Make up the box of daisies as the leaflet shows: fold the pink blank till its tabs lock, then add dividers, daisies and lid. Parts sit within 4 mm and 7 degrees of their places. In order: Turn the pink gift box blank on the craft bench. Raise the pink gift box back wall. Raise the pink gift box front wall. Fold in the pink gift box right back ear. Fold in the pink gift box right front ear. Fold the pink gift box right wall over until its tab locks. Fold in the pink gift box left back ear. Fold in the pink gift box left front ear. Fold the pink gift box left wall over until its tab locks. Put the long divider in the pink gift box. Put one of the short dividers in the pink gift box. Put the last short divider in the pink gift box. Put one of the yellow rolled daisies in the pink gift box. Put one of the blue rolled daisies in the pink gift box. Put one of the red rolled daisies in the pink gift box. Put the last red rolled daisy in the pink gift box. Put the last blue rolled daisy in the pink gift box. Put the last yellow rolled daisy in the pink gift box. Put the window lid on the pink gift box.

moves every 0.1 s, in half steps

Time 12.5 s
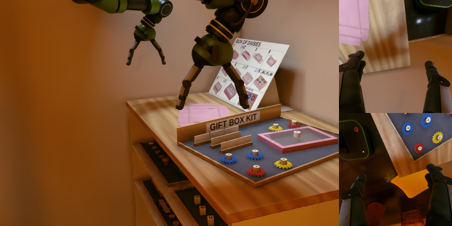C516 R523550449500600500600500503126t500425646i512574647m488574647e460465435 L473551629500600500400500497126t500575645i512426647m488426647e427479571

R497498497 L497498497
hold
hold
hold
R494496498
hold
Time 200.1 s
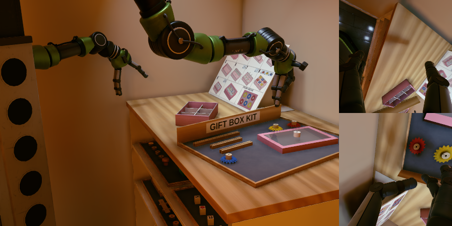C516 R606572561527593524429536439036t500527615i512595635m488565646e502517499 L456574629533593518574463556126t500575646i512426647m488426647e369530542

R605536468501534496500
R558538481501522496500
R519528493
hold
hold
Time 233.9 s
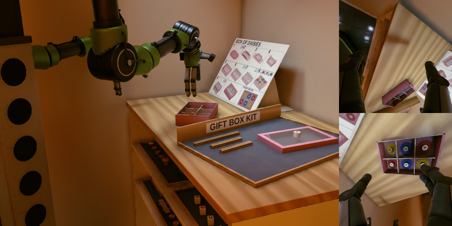C516 R522567582508596526473527408105t500438646i512560647m488560647e462530482 L456574629533593518574463556126t500575646i512426647m488426647e369530542

R606492393489502504500t500511500i500489500m500489500
R613506384487502503500t500511500i500489500m500489500
R616512383487500503500t500510500i500489500m500489500
R617514382487500503500t500511500i500489500m500489500
R617514382487502503500t500511500i500488500m500489500
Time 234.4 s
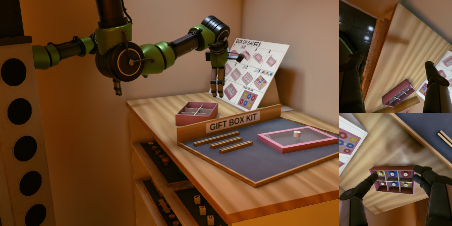C516 R544567561506598519472520406072t500454646i512543647m488543647e467529484 L456574629533593518574463556126t500575646i512426647m488426647e369530542

R616514381487502503500t500511500i500488500m500488500
R615514382487502503500t500512500i500488500m500488500
R615514382486502504500t500512500i500488500m500488500
R616516381486500504500t500513500i500488500m500487500
R616514381486500504500t500504499i500497499m500497499
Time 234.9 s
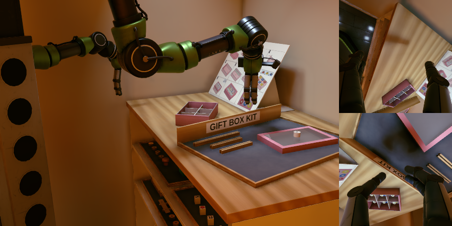C516 R568570538503599510470511405037t500472646i512526647m488526647e480527486 L456574629533593518574463556126t500575646i512426647m488426647e369530542

R616516381487502503500t500512496i500491497m500491497
R613520384487502503500t500503499i500498499m500498499
R606536393487502503500t500511497i500491498m500491498
R593550405489502504500t500499502i500500502m500500502
R562550435490500502500t500504499i500497500m500497500
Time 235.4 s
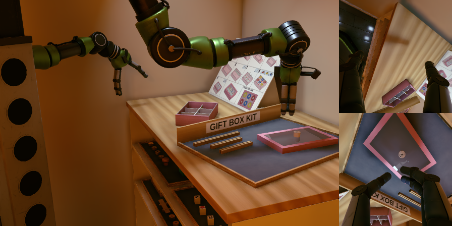C516 R590577516501600502469503405018t500483644i512518645m488518645e499520484 L456574629533593518574463556126t500575646i512426647m488426647e369530542

R534540463494500500500t500512496i500491498m500491498
R510524485t500497501i500501500m500501500
hold
Ri500506502m500506502
hold
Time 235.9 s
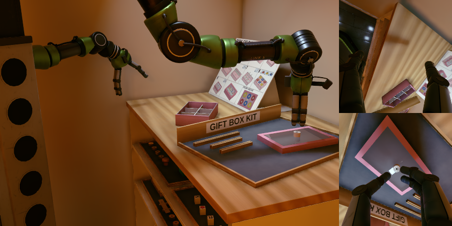C516 R595582511500600500469500405022t500480645i512519646m488519646e504518483 L456574629533593518574463556126t500575646i512426647m488426647e369530542

hold
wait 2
R497496500
R496496502
hold
hold
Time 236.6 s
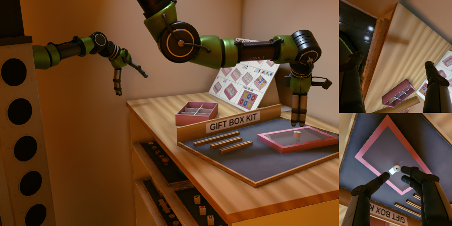C516 R595582512500600500469500405024t500479645i512520647m488520647e504518483 L456574629533593518574463556126t500575646i512426647m488426647e369530542

hold
R497512500
R498526499
R498538499
R498538499
R496532499
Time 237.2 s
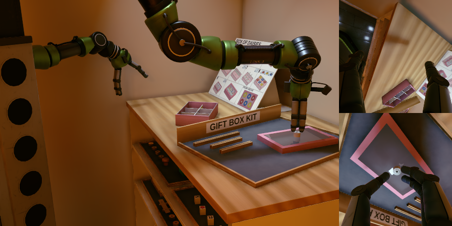C516 R595587511500600500469500405024t500479645i512520647m488520647e504518484 L456574629533593518574463556126t500575646i512426647m488426647e369530542

R497522500
R497512500
hold
hold
hold
Rt500504500i500496500m500496500
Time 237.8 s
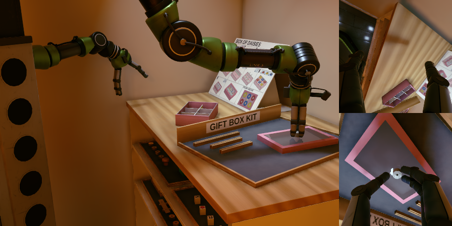C516 R595590512500600500469500405024t500479645i512520647m488520647e505517484 L456574629533593518574463556126t500575646i512426647m488426647e369530542

Rt500505500i500495500m500495500
Ri500495500m500495500
Rt500505500i500495500m500495500
Rt500505500i500495500m500495500
Rt500499500i500498500m500495500
Rt500502499i500498499m500498499
Rt500506497i500495498m500496498
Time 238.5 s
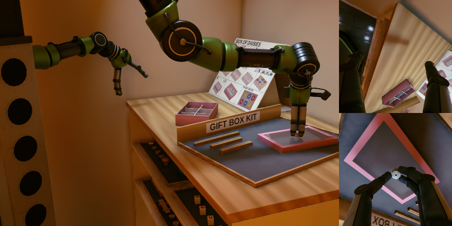C516 R595590512500600500469500405013t500484646i512514647m488513647e505517484 L456574629533593518574463556126t500575646i512426647m488426647e369530542

Rt500510496i500494497m500495497
hold
Ri500494498m500494498
hold
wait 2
R497492500
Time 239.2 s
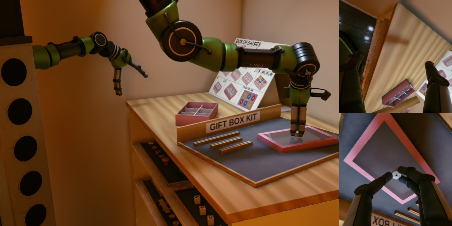C516 R595590512500600500469500405011t500485645i512513646m488513647e505517484 L456574629533593518574463556126t500575646i512426647m488426647e369530542

R497470500
R496446502
R483422514500492500500
R462412533500482500500
R430422564500470500500
